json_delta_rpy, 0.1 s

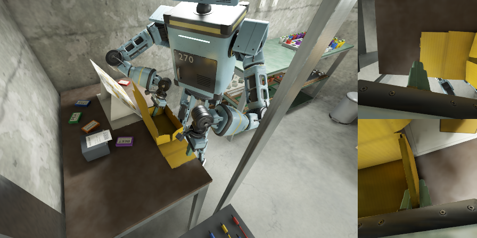R 299 -155 25, 38 -21 -90, -48 -88 0, 9. L 477 205 94, 19 -10 -98, -62 -78 -4, 0. Base. Camera 870 388 719, -62 -38 -69, -54 84 2

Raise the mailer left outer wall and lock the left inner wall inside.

{"right": {"grip": 0.00}, "left": {"position": {"x": 3.7, "y": 1.1, "z": -15.1}, "rotation": {"roll": 1.6, "pitch": 2.7, "yaw": 0.7}}}
